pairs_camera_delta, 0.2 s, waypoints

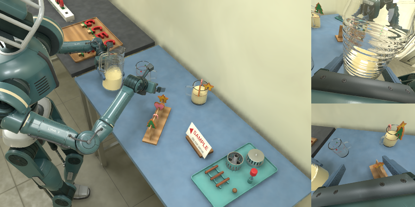R -18 -85 1468, 35 -2 93, 88 33 -33, 110. L -213 -141 1588, 45 82 -37, -83 23 -51, 97. Base. Camera 1176, 0 -69 -72

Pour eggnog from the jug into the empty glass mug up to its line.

R: position x=+0 y=+0 z=+0 rotation rx=+0.2 ry=-0.3 rz=+0.0 | L: position x=-4 y=+0 z=-7 rotation rx=-5.0 ry=-5.1 rz=+4.8 grip=-10 | base forward=+0 left=+0 turn_left=+0.0
